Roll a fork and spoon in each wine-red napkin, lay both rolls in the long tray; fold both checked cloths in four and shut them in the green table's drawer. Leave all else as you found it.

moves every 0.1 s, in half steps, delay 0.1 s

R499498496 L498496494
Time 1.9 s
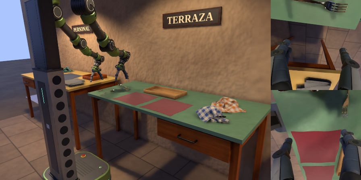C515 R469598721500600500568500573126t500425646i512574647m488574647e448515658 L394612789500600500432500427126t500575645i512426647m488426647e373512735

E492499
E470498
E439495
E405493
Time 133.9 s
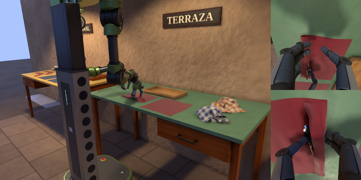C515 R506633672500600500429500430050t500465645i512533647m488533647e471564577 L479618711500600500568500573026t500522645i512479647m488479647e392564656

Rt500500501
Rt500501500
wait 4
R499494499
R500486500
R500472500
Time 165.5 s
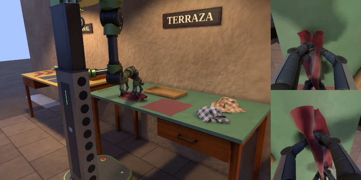C515 R507625671500600500429500430009t500482644i512501647m488515644e470564576 L476625697500600500570500572002t500512645i512492647m488494647e384564653

hold
hold
hold
hold
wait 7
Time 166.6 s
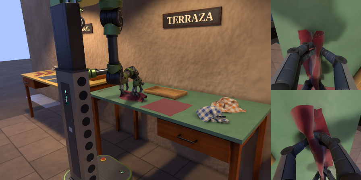C515 R507625671500600500429500430009t500482644i512501647m488515644e470564576 L476625697500600500570500572002t500512645i512492647m488494647e384564653

hold
hold
hold
hold
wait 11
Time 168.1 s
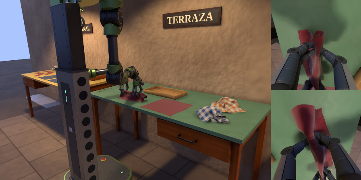C515 R507625671500600500429500430008t500482644i512501647m488515644e470564576 L476625697500600500570500572002t500512645i512492647m488494647e384564653

hold
hold
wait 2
R500492500 L500492500
R500484500 L500484500
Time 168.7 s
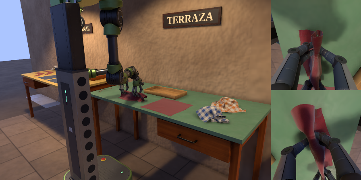C515 R507625671500600500429500430008t500482644i512501647m488515644e470564576 L476625697500600500570500572000t500510645i512493647m488494647e384564653

R501472501 L503472503
R503460503 L506460506
R507448507 L510448510
R513440513 L514440514
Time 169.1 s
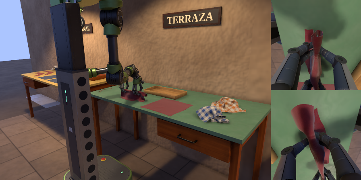C515 R507621671500600500429500430008t500482644i512501647m488514644e470564576 L477621697500600500570500572000t500510645i512493647m488494647e384564653

R520436520 L520436523
R528436528m500499500 L528436531
R535440538 L538440541
R544446544 L545448548
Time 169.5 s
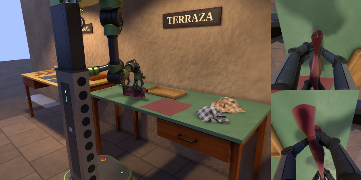C515 R511611675500600500429500430008t500482644i512501647m488514644e471564580 L481611701500600500570500572000t500510645i512493647m488494647e388564654

R552456552 L555456555
R558464558m500499500 L559464559
R561468564 L562468565
R562472565 L564472566501500499500
